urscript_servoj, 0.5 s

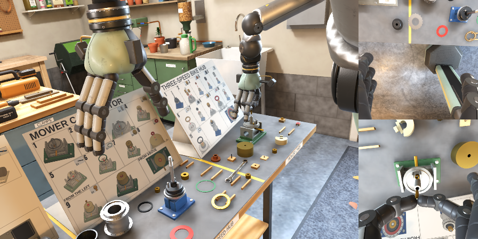R joints 114 39 -126 100 -67 14 57, 544 -258 124, 1 -1 -100, -1 100 -1, 0, tips 0 -11 129, 23 79 145, 0 6 131, -23 79 145. L joints 2 137 11 120 -71 45 -138, 386 398 360, -1 0 -100, 0 -100 0, 126, tips 0 76 145, 23 -74 147, 0 -74 147, -23 -74 147. Torso joints 797. Base. Camera 23 641 535, 66 -65 -39, -73 -68 -11
servoj([1.9875, 0.6855, -2.1924, 1.7520, -1.1734, 0.2423, 1.0024]) # right
rq_move(255) # right
set_thumb([0.000, -0.011, 0.129]) # right
set_index([0.023, 0.079, 0.145]) # right
set_middle([0.000, 0.006, 0.131]) # right
set_ring([-0.023, 0.079, 0.145]) # right
servoj([0.0356, 2.3917, 0.1882, 2.1026, -1.2452, 0.7929, -2.4113]) # left
rq_move(0) # left
set_thumb([0.000, 0.076, 0.145]) # left
set_index([0.023, -0.074, 0.147]) # left
set_middle([0.000, -0.074, 0.147]) # left
set_ring([-0.023, -0.074, 0.147]) # left
set_torso([0.797])
set_base([0.000, 0.000, 0.0000])

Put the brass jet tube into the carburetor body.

servoj([1.9650, 0.6826, -2.1932, 1.7462, -1.1581, 0.2249, 1.0034]) # right
set_thumb([0.000, -0.008, 0.127]) # right
set_index([0.023, 0.081, 0.144]) # right
set_middle([0.000, 0.002, 0.128]) # right
set_ring([-0.023, 0.081, 0.144]) # right
set_base([0.000, 0.000, -0.0001])
